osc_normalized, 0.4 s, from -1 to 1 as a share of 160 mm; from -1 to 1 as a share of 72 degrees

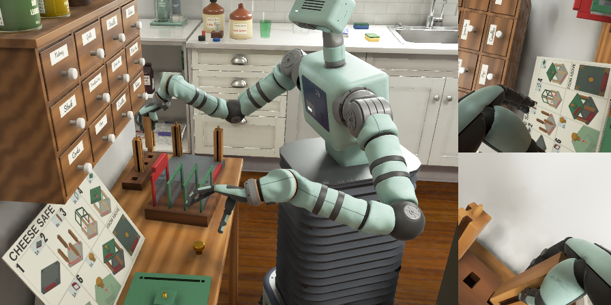R 622 -316 883, 1 0 -100, 90 -43 1, 16, tips 12 26 103, 18 54 105, 4 54 104. L 543 351 939, 69 16 -71, -64 58 -50, 81, tips 13 10 103, 18 -89 104, 3 -90 105. Base. Camera 712 1263 1583, -22 -86 -45, -97 24 0

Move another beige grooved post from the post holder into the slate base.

[-0.217, 0.285, 0.045, -0.002, -0.003, 0.240, 0.97, 0.000, 0.000, 0.000, 0.000, 0.000, 0.000, 0.000, 0.000, 0.000, 0.000, 0.000, 0.000, 0.000, 0.000, 0.000, -1.00, 0.000, 0.000, 0.000, 0.000, 0.000, 0.000, 0.000, 0.000, 0.000, 0.000, 0.000, 0.000]
